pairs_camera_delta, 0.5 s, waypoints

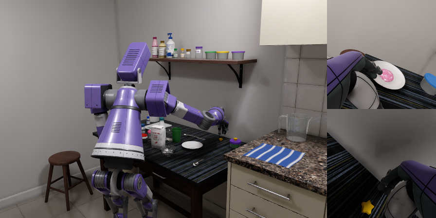R 441 187 1989, 2 97 23, 59 -20 78, 55, tips 15 12 124, 23 83 126, 7 82 126, -10 40 66. L -356 133 2088, 36 38 85, 91 7 -41, 96, tips 15 9 124, 23 -102 125, 7 -103 126, -10 -40 66. Base. Camera 710, -2 -97 -23

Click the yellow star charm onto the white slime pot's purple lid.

R: position x=-4 y=+31 z=+13 rotation rx=-0.3 ry=-10.8 rz=-2.5 grip=-27 thumb thumb_x=+1 thumb_y=+14 thumb_z=-1 index index_x=+0 index_y=-8 index_z=-1 middle middle_x=+0 middle_y=-8 middle_z=-1 ring ring_x=+0 ring_y=+0 ring_z=+0 | L: position x=+0 y=+1 z=+0 thumb thumb_x=+0 thumb_y=+1 thumb_z=+0 index index_x=+1 index_y=+0 index_z=+0 middle middle_x=+0 middle_y=+0 middle_z=+0 ring ring_x=+0 ring_y=+0 ring_z=+0 | base forward=+0 left=+0 turn_left=+0.0
